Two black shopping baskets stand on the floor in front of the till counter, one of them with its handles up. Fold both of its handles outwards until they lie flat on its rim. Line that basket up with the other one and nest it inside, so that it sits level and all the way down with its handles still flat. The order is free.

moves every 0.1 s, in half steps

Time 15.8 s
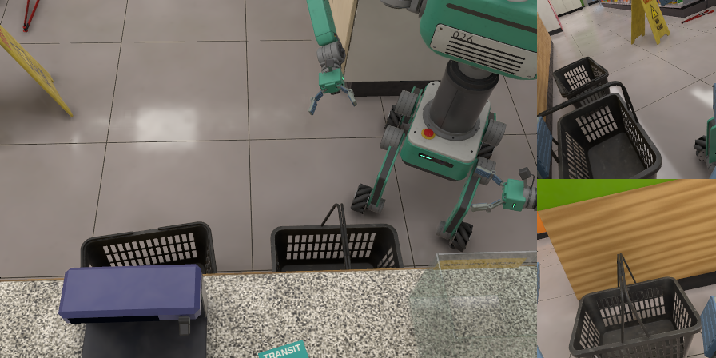C557 R558828525497507400409540506116e545778649 L654830456406515530531505595116e750751431

R503496501500500500460 L503498501
R501498497501496502460
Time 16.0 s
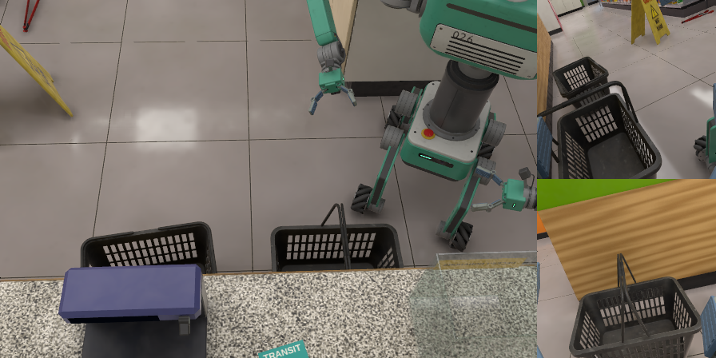C557 R558828525497507400409540506116e545778649 L654830456406515530531505595116e750751431

R503500492503492503460
R505502485507486508460 L500498500
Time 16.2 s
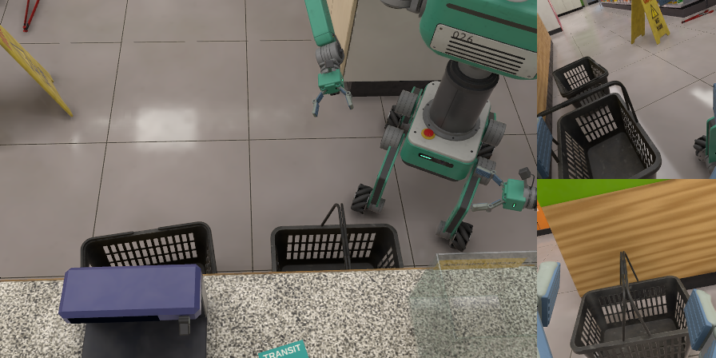C557 R559829524501509400408539503084e543777647 L654830456406515530531505595116e750751431

R505504481511478511467
R505506474511472513500
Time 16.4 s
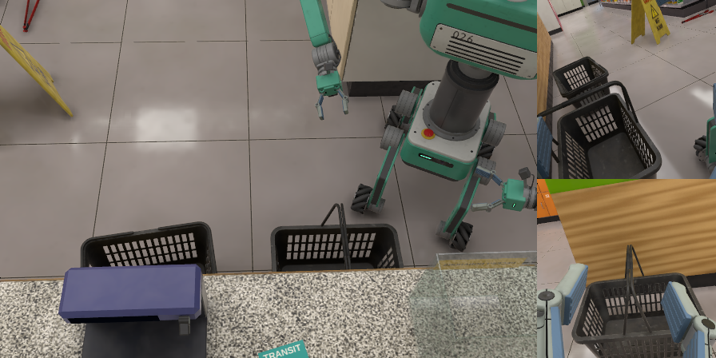C557 R559829522507512401406535498064e539774644 L654830456406515530531505595116e750751431

R508508471514470514500
R509508468517470515500
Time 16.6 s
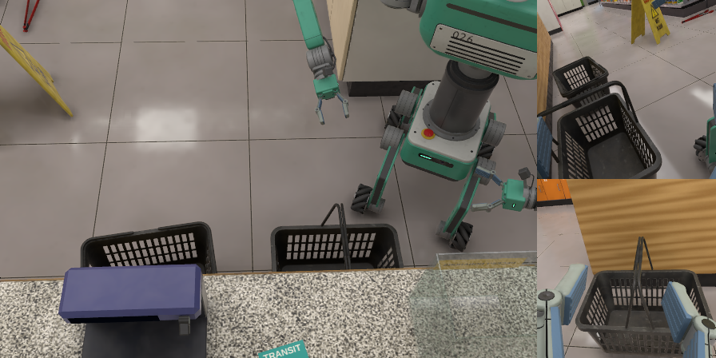C557 R560831518520519404406530487064e532770637 L654830456406515530531505595116e750751431

R507510467517470517500
R508512465518470519500
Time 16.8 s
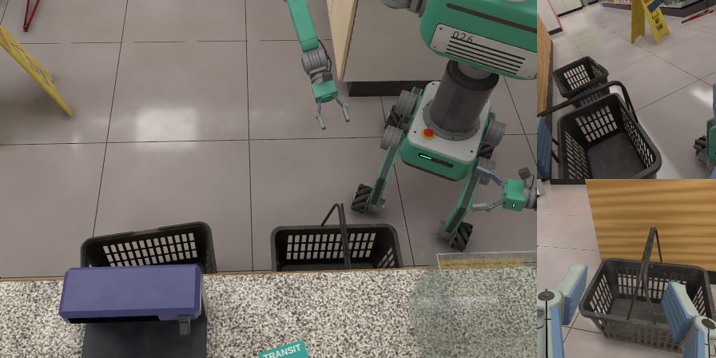C557 R560832514529527408406525478064e526767630 L654830456406515530531505595116e750751431

R509512462520472518500
R507512457521474520500
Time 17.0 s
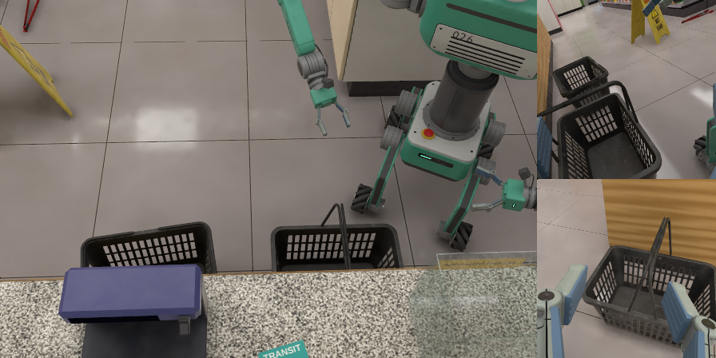C557 R561833511535534412407522471064e521764623 L654830456406515530531505595116e750751431

R508514450521476522500
R506514455518482519500
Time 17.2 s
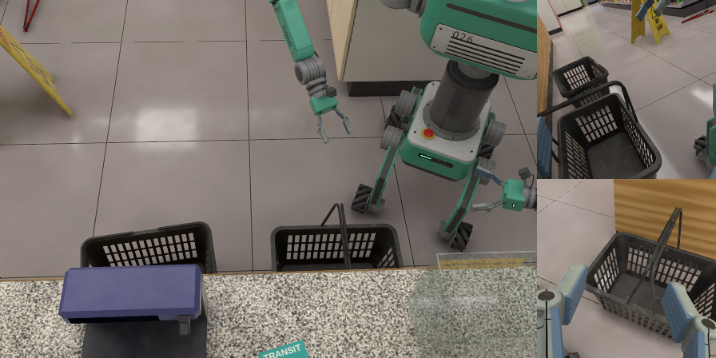C557 R562836504540545421409516463064e517762614 L654830456406515530531505595116e750751431

R503508469511490513500
R505504479507496508500 L503496501
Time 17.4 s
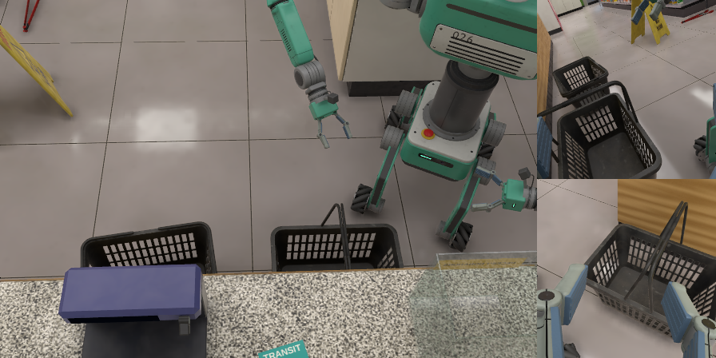C557 R562837501541550423409514461064e514760607 L654830456406515530531505595116e750751431

R505504481507496508500
R505506481507496508500
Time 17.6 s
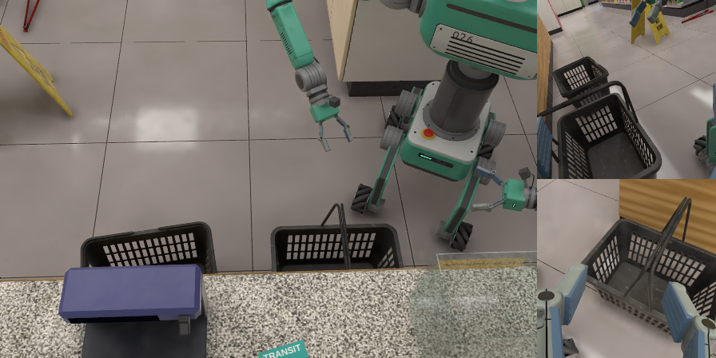C557 R562838499541553426410513459064e514761604 L654830456406515530531505595116e750751431

R505504479506498509500e498518484
R505506474506498510500e499528481
